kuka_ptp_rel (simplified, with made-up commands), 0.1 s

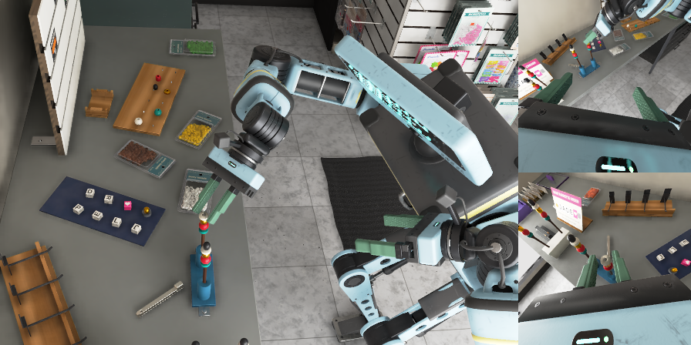R joints 136 24 -78 97 -115 65 45, 644 14 978, 66 45 -61, 56 -83 -1, 28. L joints 114 62 -15 142 102 -84 17, 378 191 1072, 60 -62 -50, -79 -53 -30, 110. Torso joints 233. Base. Camera 830 684 1832, -27 -64 -72, -95 28 11

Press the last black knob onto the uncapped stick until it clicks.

R: PTP_REL {A1 0.62, A2 1.00, A3 0.62, A4 0.85, A5 1.03, A6 0.67, A7 -0.33}
L: PTP_REL {A1 0.14, A2 -0.09, A3 -0.12, A4 0.01, A5 -0.05, A6 -0.05, A7 0.09}
